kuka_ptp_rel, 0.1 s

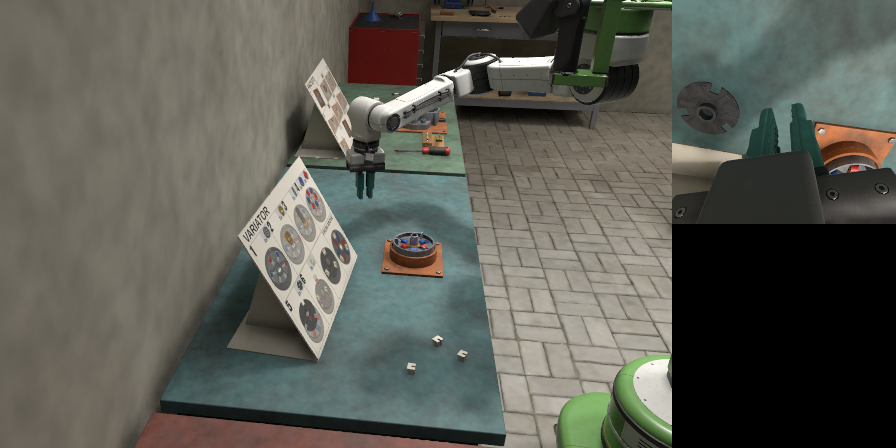R joints 53 80 -104 101 78 -79 116, 859 -82 111, -1 0 -100, -91 -42 0, 16. Torso joints 539. Base. Camera 630 1430 799, 18 -87 -46, -98 -20 1

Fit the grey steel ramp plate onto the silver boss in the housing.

PTP_REL {A1 -0.09, A2 -0.01, A3 -0.01, A4 -0.04, A5 -0.01, A6 -0.02, A7 0.05}
SET_base({forward 7.1, left -16.3, turn_left 0.87})
